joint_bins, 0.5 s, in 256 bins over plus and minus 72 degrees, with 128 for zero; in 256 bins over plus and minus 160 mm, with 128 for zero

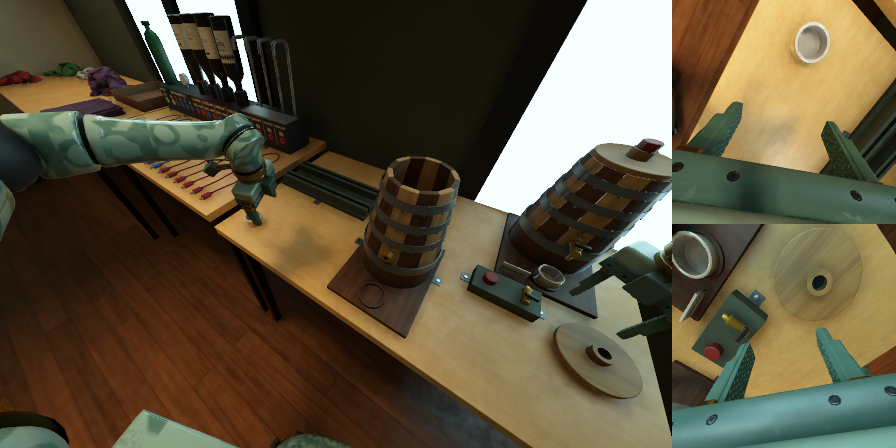R joints 108 74 -99 108 -118 101 -122, 467 -384 136, 0 6 -100, -82 -57 -3, 67. L joints 115 52 -112 97 -122 85 -68, 577 317 126, 21 9 -97, 98 -1 21, 86. Torso joints 239. Base. Head 15 45. Camera 188 20 516, 68 18 -71, 25 -97 0

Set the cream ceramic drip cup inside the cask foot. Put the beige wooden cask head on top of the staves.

118 138 123 128 124 113 116 155 121 127 115 115 123 106 64 199 128 128 128 128 128 128
